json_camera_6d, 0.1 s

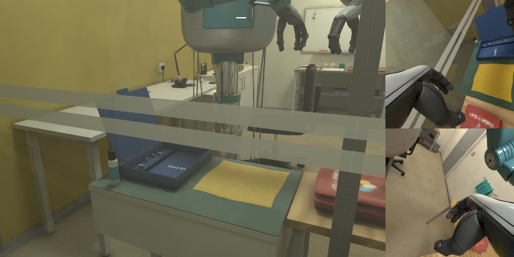R 326 -274 1019, 3 96 28, 90 -14 41, 52, tips 15 13 124, 21 80 125, 4 81 125. L 419 -222 842, 2 95 30, 88 -16 44, 52, tips 15 -14 124, 21 -80 125, 4 -81 125. Base. Camera 471, -2 -95 -30
{"right": {"position": [0.326, -0.274, 1.019], "rotation": [-0.430, -0.238, 0.871, 0.902, -0.144, 0.406], "gripper": 0.052, "thumb": [0.015, 0.013, 0.124], "index": [0.021, 0.080, 0.125], "middle": [0.004, 0.081, 0.125]}, "left": {"position": [0.419, -0.222, 0.842], "rotation": [-0.468, -0.257, 0.846, 0.884, -0.158, 0.441], "gripper": 0.052, "thumb": [0.015, -0.014, 0.124], "index": [0.021, -0.080, 0.125], "middle": [0.004, -0.081, 0.125]}, "base": [0.000, 0.000, 0.000]}

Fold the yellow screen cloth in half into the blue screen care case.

{"right": {"position": [0.325, -0.274, 1.019], "rotation": [-0.429, -0.238, 0.871, 0.903, -0.144, 0.405], "gripper": 0.052, "thumb": [0.015, 0.013, 0.124], "index": [0.021, 0.080, 0.125], "middle": [0.004, 0.081, 0.125]}, "left": {"position": [0.419, -0.222, 0.842], "rotation": [-0.468, -0.257, 0.846, 0.884, -0.158, 0.441], "gripper": 0.052, "thumb": [0.015, -0.014, 0.124], "index": [0.021, -0.080, 0.125], "middle": [0.004, -0.081, 0.125]}, "base": [-0.002, 0.006, -0.020]}
